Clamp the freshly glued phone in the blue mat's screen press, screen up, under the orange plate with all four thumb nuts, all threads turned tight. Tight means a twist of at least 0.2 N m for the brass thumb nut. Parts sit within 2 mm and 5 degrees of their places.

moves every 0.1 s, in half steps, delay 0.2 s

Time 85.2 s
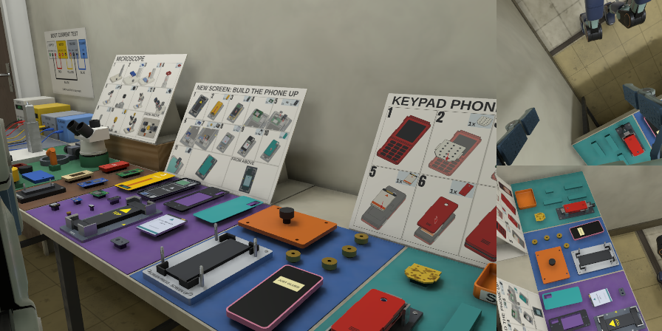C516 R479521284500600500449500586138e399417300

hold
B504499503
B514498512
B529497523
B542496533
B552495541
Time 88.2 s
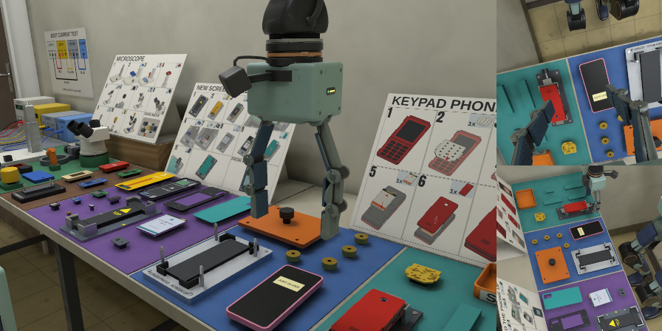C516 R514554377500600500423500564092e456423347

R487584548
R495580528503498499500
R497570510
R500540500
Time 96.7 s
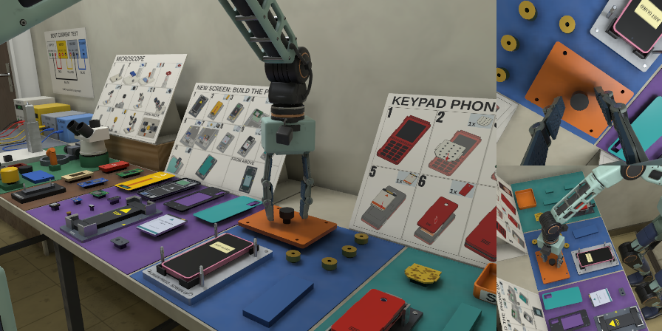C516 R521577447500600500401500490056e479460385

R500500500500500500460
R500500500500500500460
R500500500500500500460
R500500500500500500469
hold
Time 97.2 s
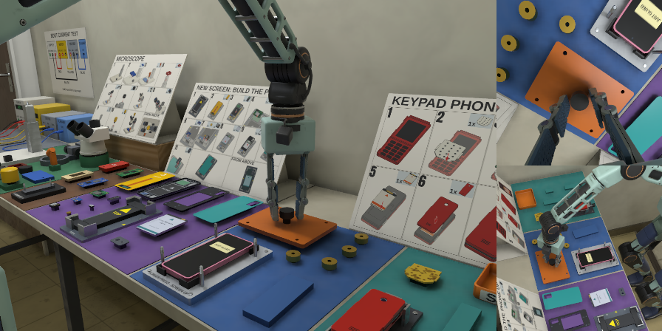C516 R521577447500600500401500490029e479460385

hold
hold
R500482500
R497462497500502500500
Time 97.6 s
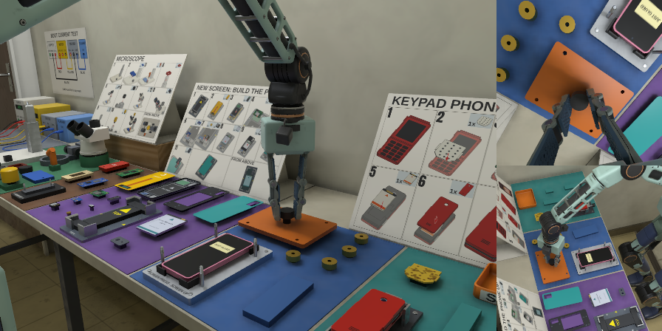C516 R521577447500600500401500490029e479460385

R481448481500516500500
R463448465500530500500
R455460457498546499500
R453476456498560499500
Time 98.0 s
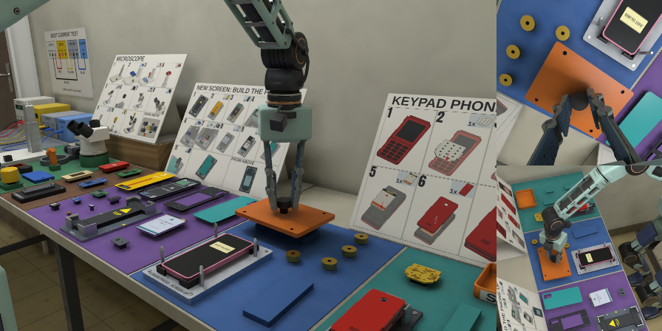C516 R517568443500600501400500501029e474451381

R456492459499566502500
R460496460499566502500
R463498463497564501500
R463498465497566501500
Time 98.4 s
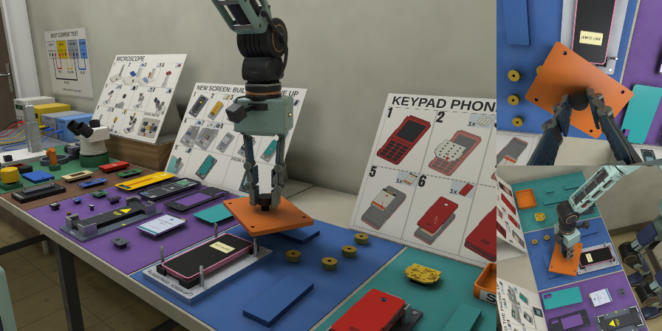C516 R508565434500600501412500547029e466441378

R463498465500566500500
R461498463500566500500
R458498460498564499500
R457498457497564501500
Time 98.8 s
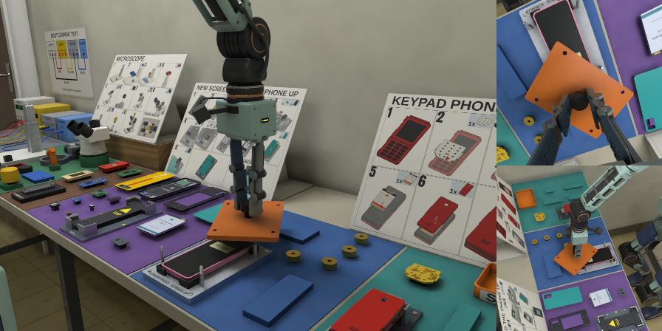C516 R500565426500600501445500584029e458435376

R456496455499558502500
R456498455500550500500
R459504462498530499500
R470508474
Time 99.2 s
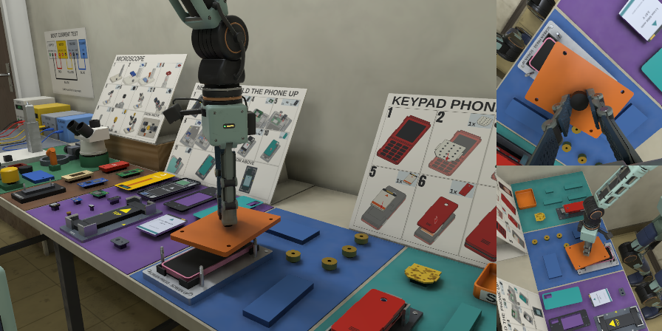C516 R490565416500600501486499599029e449429373

R487506488
R495500494499500502500
R500498500
hold
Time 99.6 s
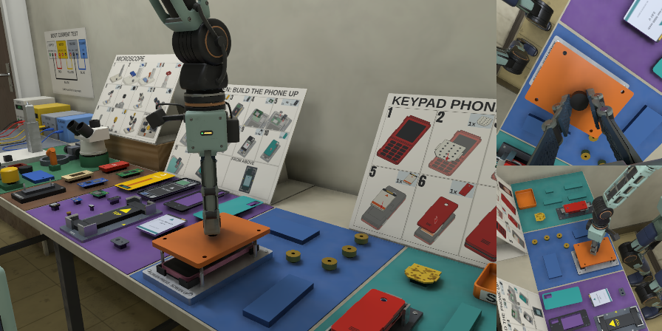C516 R486566413500600500491500600029e448428372

hold
hold
R498500499
R494502500
R489502501
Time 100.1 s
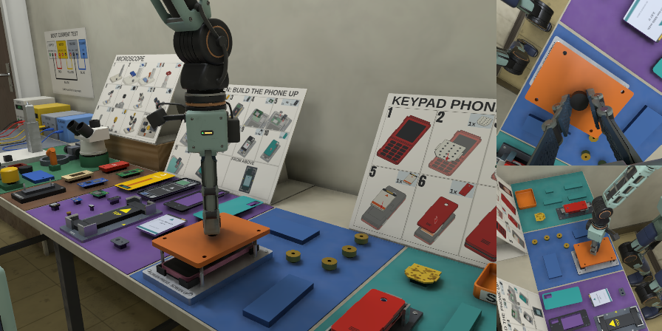C516 R486566413500600500490500600029e448428372

R491504501500498500500
R497506501
R500510500
R500510500
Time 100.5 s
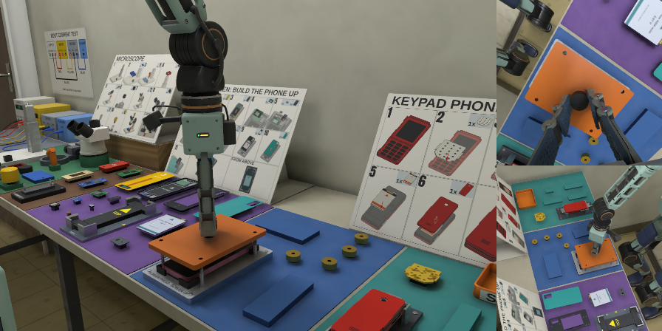C516 R485568413500600500489500599029e448428373

R500510500
R500510500
R500508500
R500508500
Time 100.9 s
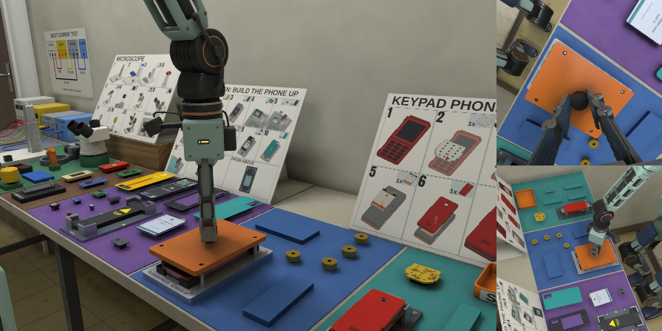C516 R485570413500600500489500599029e449430375

R500508500
R500510500
hold
hold
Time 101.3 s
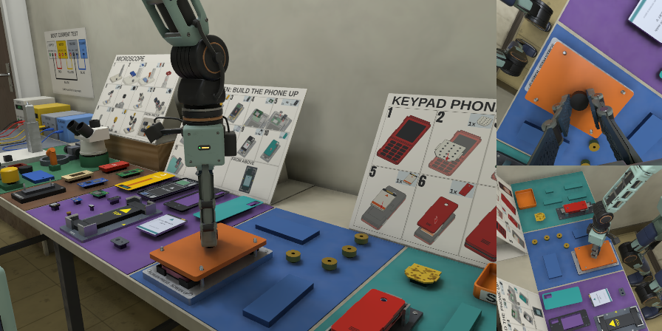C516 R485572413500600500490500599029e450431376

R500500500
hold
R500502500500500500517
hold
hold
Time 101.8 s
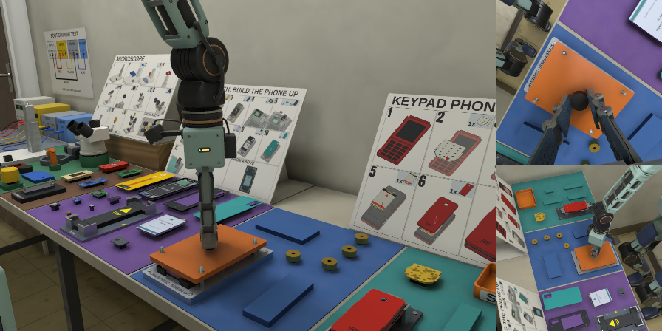C516 R485573413500600500490500599035e450431376

hold
hold
hold
R500484500
R502470501500496500500
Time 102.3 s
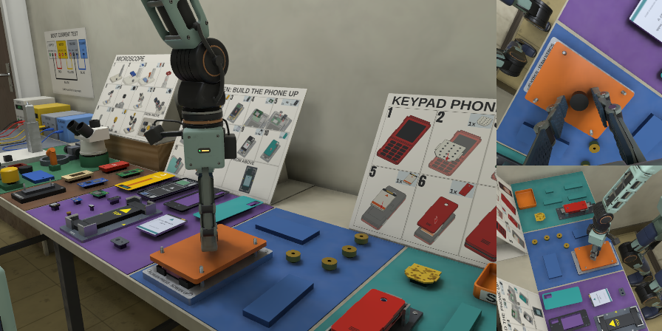C516 R485573413500600500490500599046e450431376

R518464502500474500500
R539470504500448500497
R558484503500424500500
R566496504500408500500
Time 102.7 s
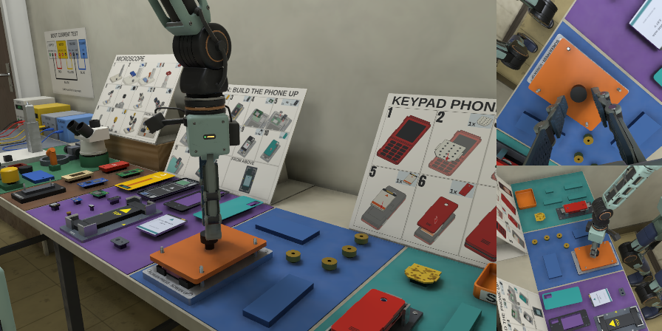C516 R490566414500600500464500593043e450429372

R568504505500400500500
R563508505500400500500
R559512506500400500500
R559516506500398500500
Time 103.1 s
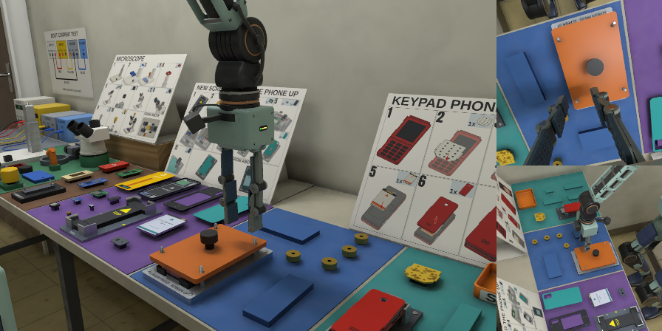C516 R504567415500600500410500544043e462433369

R563520505500398500500
R565524506503402499500
R551538504502422501500
R535548503500444500500
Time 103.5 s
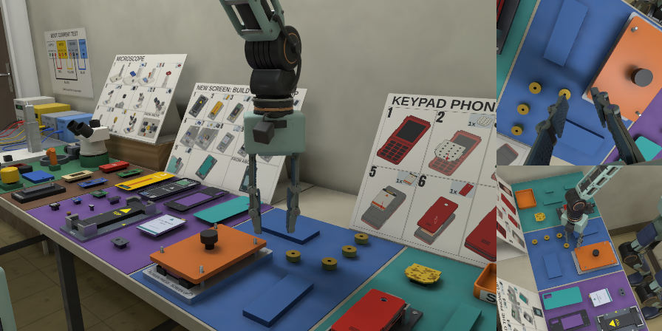C516 R518571416500600500404500473043e475441366

R516534503501472498500
hold
R500498500503498499500
hold
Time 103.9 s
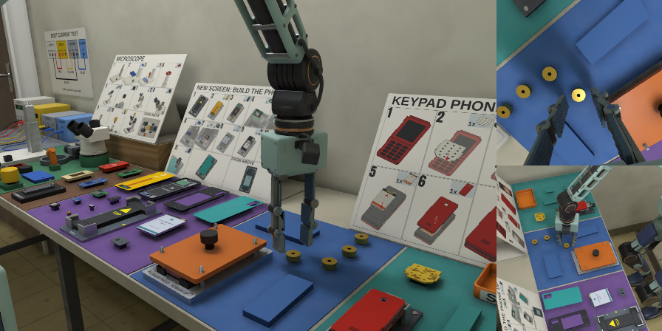C516 R521577416500600500410500456043e481447366

hold
R500514500
R500528500
R502532501
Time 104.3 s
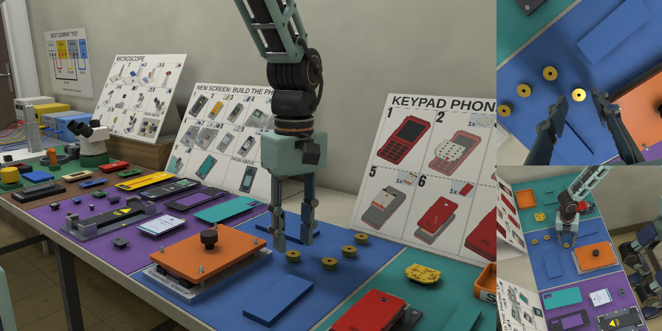C516 R521579416500600500411500455043e482447366

R500526500
hold
R501504498
hold
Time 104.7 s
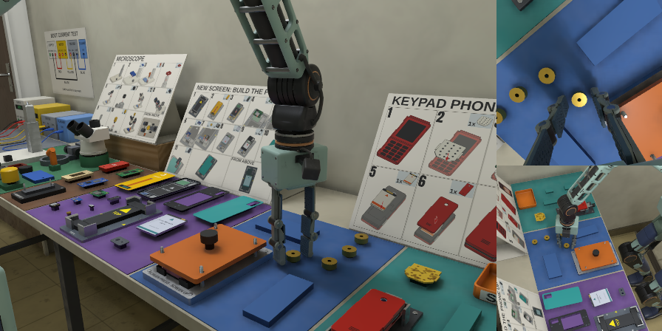C516 R521583416500600500411500455043e483450368

R500500500500500500460
R500500500500500500460
R500500500500500500460
hold
hold
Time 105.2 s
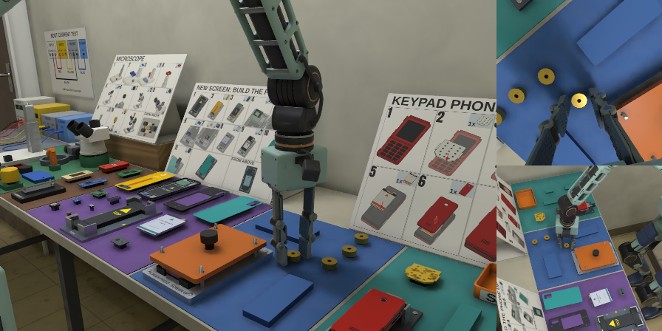C516 R521583416500600500411500455025e483450368

hold
hold
hold
R500484500500492500500
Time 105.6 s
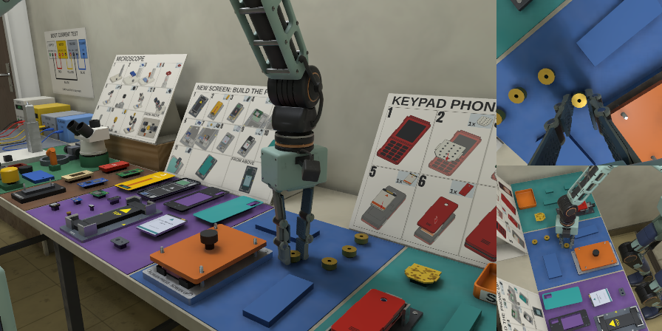C516 R521584416500600500411500455024e483450368

R500468500500476500500
R498458499500444500500
R497458501500416500500
R492460500500402500500
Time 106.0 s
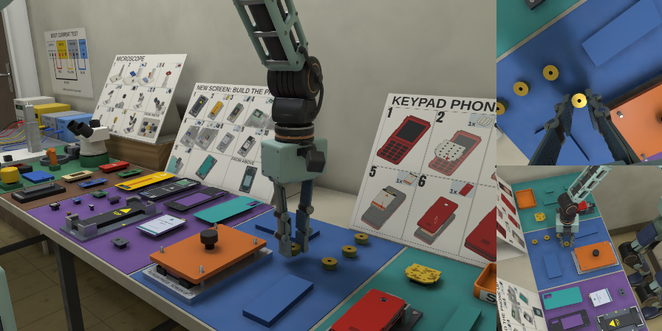C516 R521577416500600500428500431023e483447364

R485466500500400500500e511492459
R479476500500398500500
R473484500499396502500
R466490500499398502500
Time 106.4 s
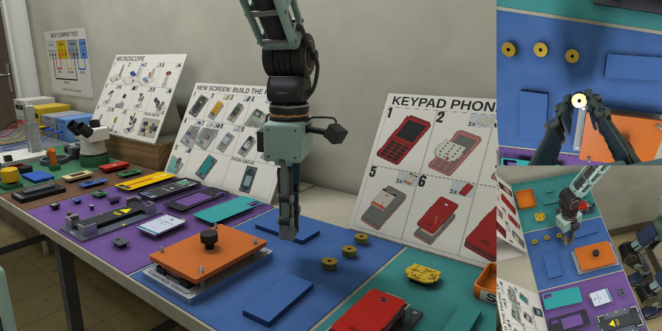C516 R518571416501600500485500401023e484445356

R466492500500398500500
R462496501500398500500
R460500500500402500500
R465506499499422502500
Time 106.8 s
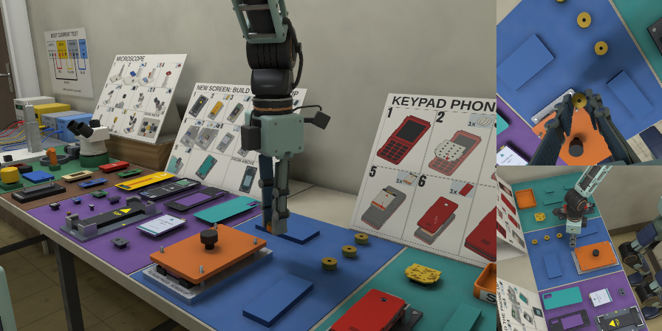C516 R511569416500600500558500418023e486445351

R471512499499446502500
R483510501499472502500
R494504500
hold
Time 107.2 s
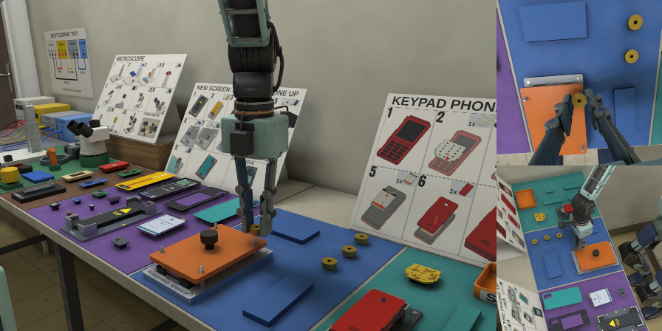C516 R505571416500600500587500451023e487446349

hold
hold
R500502500
R500504500
R500508500
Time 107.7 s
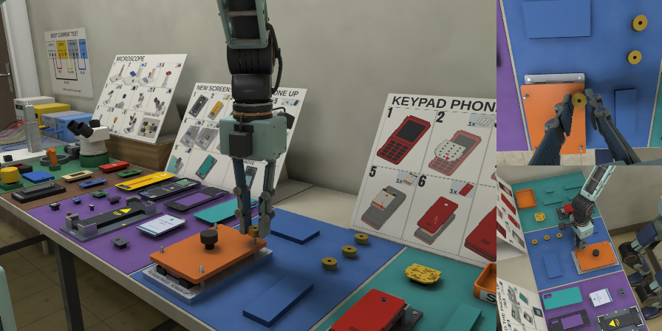C516 R505571416500600500587500450023e488447349

R500510500
R501508498
R501508498
R500506500
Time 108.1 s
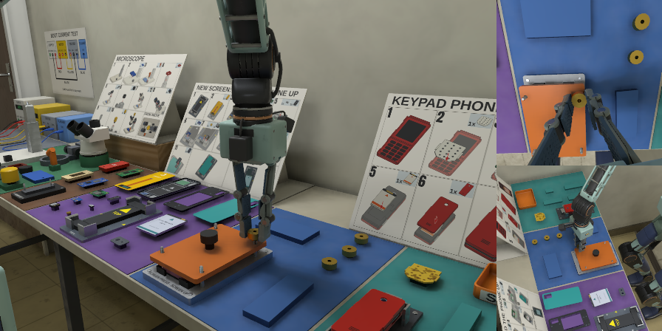C516 R505573416500600500587500450023e488447350

R500504500
R500502500
hold
hold
R501502498501520498500
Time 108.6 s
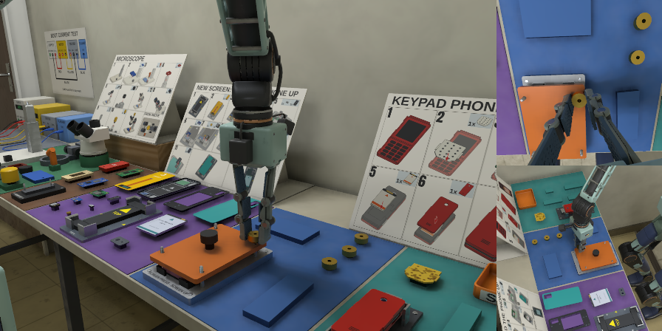C516 R505573416500600500587500450023e489448350

R501500498501546498500
R501500498500576500500
R501500498500600500500
R501500498498610499500
